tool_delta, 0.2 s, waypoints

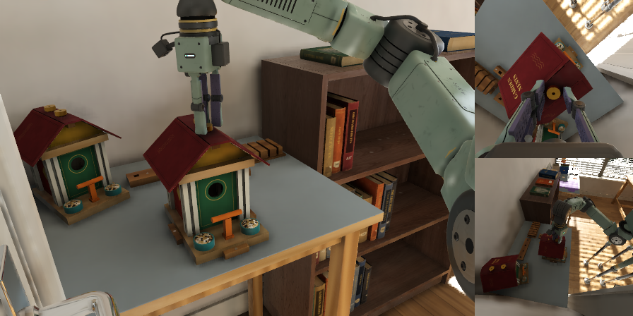R -66 202 617, 0 100 0, -30 0 -95, 34. Base. Camera 432, -2 41 91, 100 4 0

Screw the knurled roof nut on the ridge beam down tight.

R500500500500500559466 B500500500
